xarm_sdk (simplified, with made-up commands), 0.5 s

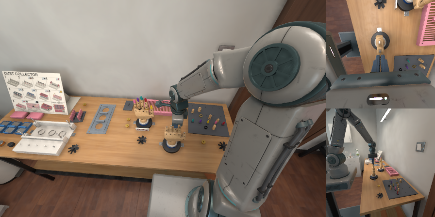R 393 135 217, 0 1 -100, 100 4 0, 3. Base. Camera 2 159 784, 66 7 -75, 10 -99 0
arm.set_servo_cartesian([392.7, 134.6, 217.2, 179.8, -0.5, 92.0])
arm.set_gripper_position(24)
base.move(0.0, 0.0, 0.0)

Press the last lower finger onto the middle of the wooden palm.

arm.set_servo_cartesian([392.8, 134.7, 219.1, 179.8, -0.6, 92.0])
arm.set_gripper_position(279)
